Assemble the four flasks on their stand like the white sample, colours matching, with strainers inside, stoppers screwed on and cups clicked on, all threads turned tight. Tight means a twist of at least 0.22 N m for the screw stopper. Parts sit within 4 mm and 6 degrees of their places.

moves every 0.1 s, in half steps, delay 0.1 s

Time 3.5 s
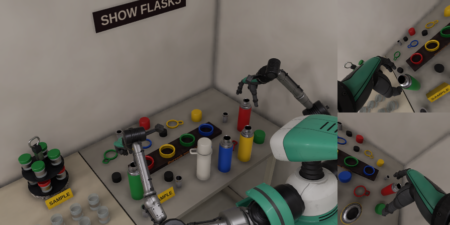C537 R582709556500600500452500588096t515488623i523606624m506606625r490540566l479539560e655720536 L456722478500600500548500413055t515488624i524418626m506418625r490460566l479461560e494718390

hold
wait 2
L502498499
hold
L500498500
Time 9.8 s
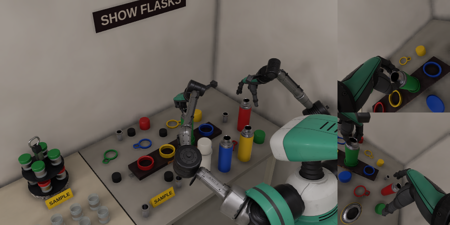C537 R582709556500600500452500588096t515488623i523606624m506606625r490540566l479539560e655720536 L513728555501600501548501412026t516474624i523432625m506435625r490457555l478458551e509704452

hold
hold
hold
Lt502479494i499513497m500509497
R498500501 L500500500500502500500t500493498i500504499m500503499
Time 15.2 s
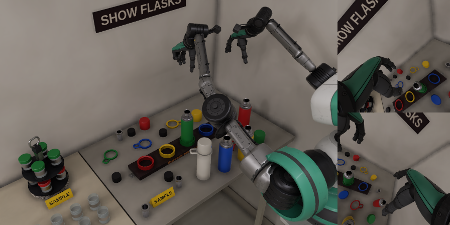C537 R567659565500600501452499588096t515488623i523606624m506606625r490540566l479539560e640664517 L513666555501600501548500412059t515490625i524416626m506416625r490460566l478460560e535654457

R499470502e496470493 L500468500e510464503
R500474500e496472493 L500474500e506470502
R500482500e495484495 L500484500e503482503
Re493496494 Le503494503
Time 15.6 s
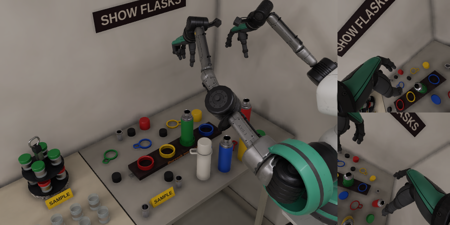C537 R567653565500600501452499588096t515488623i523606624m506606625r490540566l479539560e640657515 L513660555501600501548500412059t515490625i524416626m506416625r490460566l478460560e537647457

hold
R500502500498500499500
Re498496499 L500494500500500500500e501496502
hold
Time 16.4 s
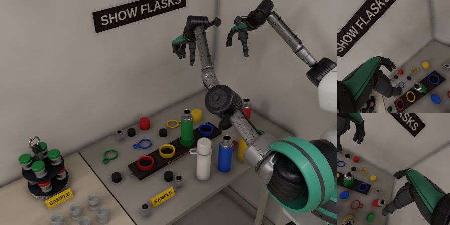C537 R568652566499600500453500588096t515488623i523606624m506606625r490540566l479539560e638657515 L514659557501600501547500412059t515490625i524416626m506416625r490460566l478460560e536646459

B521526471
B527532464
B531537458
B535541454
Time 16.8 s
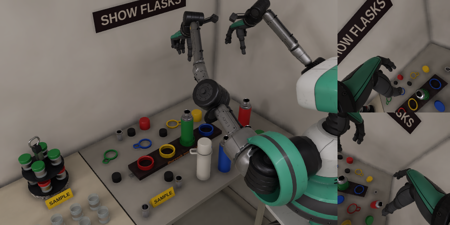C537 R565653574500600500462500593096t515488623i523606624m506606625r490540566l479539560e631657516 L511659570501600501538500408059t515490625i524416626m506416625r490460566l478460560e525646471

B537543451
B537544449
B536543450
B534541453
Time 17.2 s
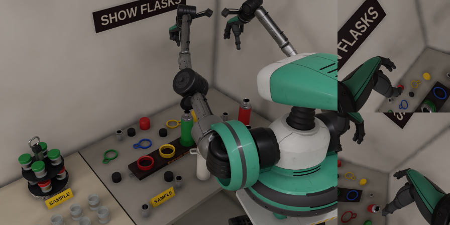C537 R565653585500600500474500597096t515488623i523606624m506606625r490540566l479539560e624657519 L510659588501600501526500403059t515490625i524416626m506416625r490460566l478460560e513646485

B532537458
B527531464
B521525471
B514518480
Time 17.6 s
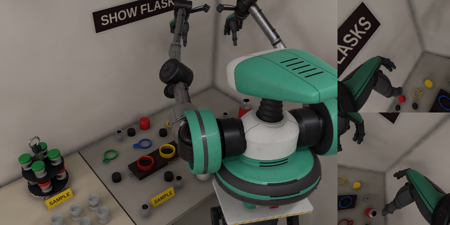C537 R565653596500600500487500599096t515488623i523606624m506606625r490540566l479539560e616657523 L512660606502600500514500401059t515490625i524416626m506416625r490460566l478460560e501646505

B508510489
hold
hold
hold
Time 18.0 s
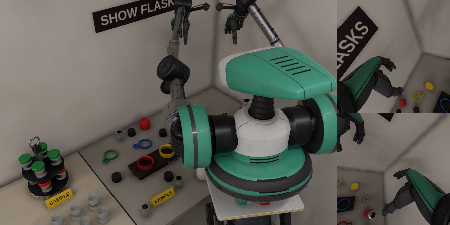C537 R566653597500600500489500599096t515488623i523606624m506606625r490540566l479539560e615657524 L513659608501600500512500401059t515490625i524416626m506416625r490460566l478460560e500646508

hold
hold
hold
hold
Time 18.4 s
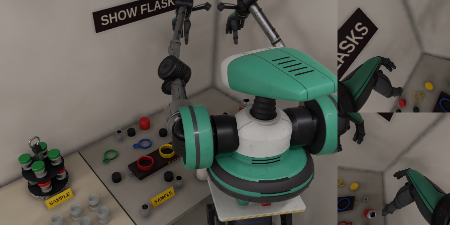C537 R567653597500600500489500599096t515488623i523606624m506606625r490540566l479539560e615657523 L513659608501600500512500401059t515490625i524416626m506416625r490460566l478460560e500646508

hold
hold
hold
L489508493500498500500t500503500i500497500m500497500
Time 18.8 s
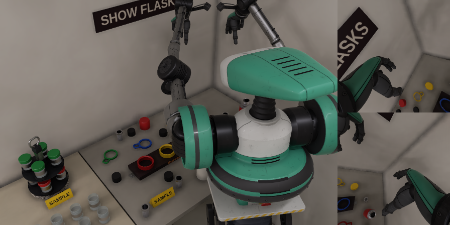C537 R567653597500600500489500599096t515488623i523606624m506606625r490540566l479539560e615657523 L513659608501600500512500401059t515490625i524416626m506416625r490460566l478460560e500646508

L477520485t500509500i500491500m500491500
L459534474500494500500t500513500i500487500m500487500
R498502499t500503501i500494501m500497500 L448544463500492500500
R500514500t500508501i500489501m500492500e510508501 L436554453498490499500
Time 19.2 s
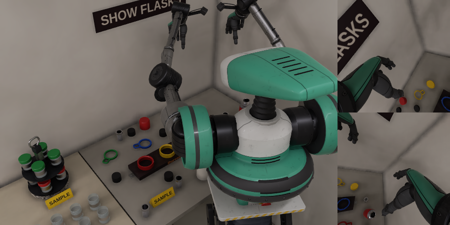C537 R567653597500600500489500599096t515488623i523605624m506606625r490540566l479539560e615657523 L508664604501600501515501401080t515500625i524405626m506406625r490460566l478460560e491653508

R500532500500502500500t500512501i501486501m500488500e520516501 L431562448498490499500
R502556501500504500500t500512500i501488500m500488500e535526501 L428566445498490499500
R502578501500504500500t500511500i500489500m500488500e534538503 L426568445498490499500
R503598503500504500500t500512500i500491500m500488500e533554501 L425570446498490499500
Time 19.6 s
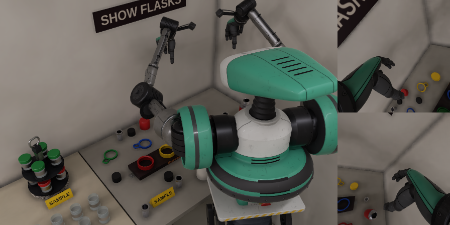C537 R567664597500600500491500600071t515503624i524587626m506591625r490540566l479539560e621662524 L491679592501600501523501403086t515504625i524403626m506403625r490460566l478460560e470672499

R501610504500504500500t500507500i500495500m500494500e528566495 L427572447498490499500
R501616504500506500500t500505500i500497500m500495500e525568492 L427572449500490500500
R501616504500506500500t500503500m500498500 L427570449499490502500
R501616502500506500500t500510499i500495499m500495499r500500498l500500498 L429572447498490501500
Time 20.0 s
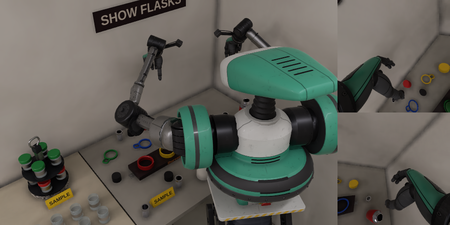C537 R567687598500600500494500600056t515511624i524582626m506583625r490540566l479539560e626676522 L476694581501600501530501404086t515504625i524403626m506403625r490460566l478460560e456683485

R501614502500506500500t500501500i500499500m500499500r500501500l500500499 L431572448498490499500
R501616502500506500500t500499500i500501500m500499500r500501500 L431574450498490499500
R501616504500506500500r500500501l500500501 L431576450500490500500e457508422
R501616504500506500500 L431576450500490500500
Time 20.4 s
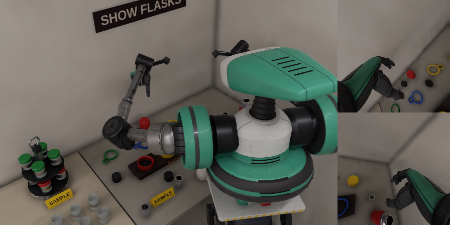C537 R567712599500600500499500600053t515513624i524581625m506581625r490541566l479539559e628688519 L462709571501600500536500407086t515504625i524403626m506403625r490460566l478460560e447687469

R501616504500506500500 L431578450500490500500
R501616502 L434578453498490499500
R501616502502504501500 L434578453498490499500
R502606501 L434578453499490502500
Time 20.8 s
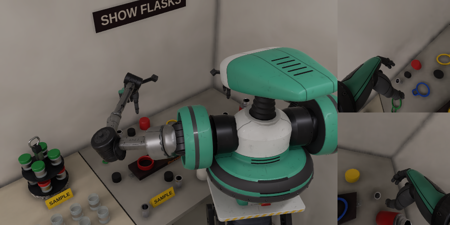C537 R567736600501600500502500600054t515512624i524581625m506581625r490540566l479539560e627697515 L447726560501600500543499410086t515504625i524403626m506403625r490460566l478460560e441686455

R500592500 L434580453499490502500
R500570500 L434580453500490500500
R500548500 L434580453500490500500
R500526500 L436580453500490500500
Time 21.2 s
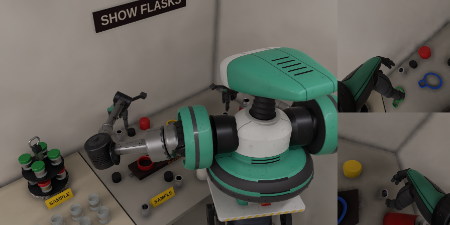C537 R567751600501600501502499600054t515512624i524581625m506581625r490540566l479539560e625702513 L435741552501600500548500413086t515504625i524403626m506403625r490460566l478460560e439683447

L438580454500492500500
L445574460500492500500
L453566466499492502500
L465552476
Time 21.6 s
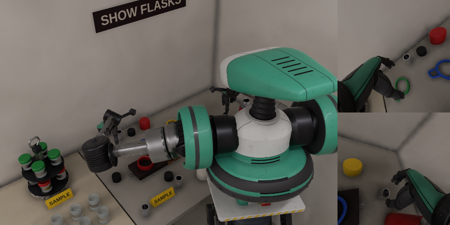C537 R567753600500600501502499600054t515512624i524581625m506581625r490540566l479539560e625703512 L423757543501600500554499416086t515504625i524403626m506403625r490460566l478460560e438681441

L478540483500498500500
L490522491500498500500
hold
hold
